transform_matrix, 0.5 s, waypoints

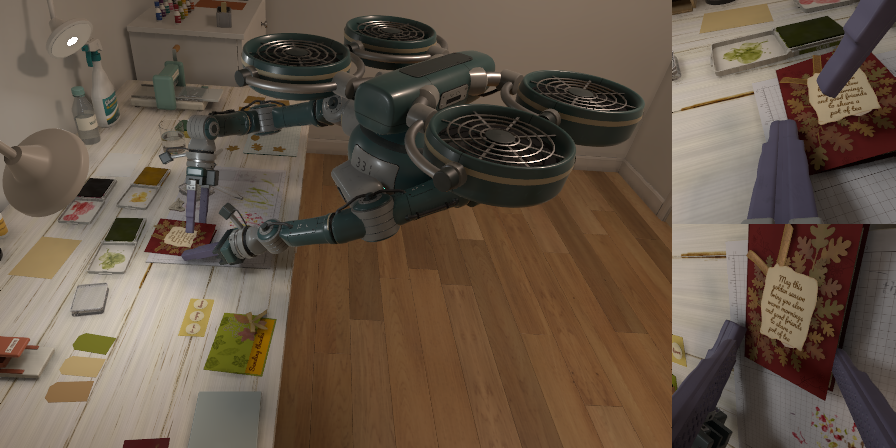R 397 -295 42, 38 32 -87, -66 -56 -50, 80. L 454 -240 17, 48 -75 -45, -84 -54 -1, 0. Camera 852 564 760, -59 -54 -60, -71 70 7
right matrix: 0.647 -0.662 0.378 0.397 -0.763 -0.562 0.321 -0.295 0.000 -0.496 -0.869 0.042; gripper: 0.080
left matrix: 0.237 -0.844 0.480 0.454 -0.382 -0.536 -0.753 -0.240 0.893 -0.005 -0.449 0.017; gripper: 0.000

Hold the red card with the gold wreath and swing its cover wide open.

right matrix: 0.647 -0.660 0.381 0.410 -0.762 -0.561 0.323 -0.283 0.000 -0.499 -0.866 0.041
left matrix: 0.237 -0.846 0.477 0.453 -0.382 -0.533 -0.755 -0.241 0.893 -0.003 -0.449 0.016
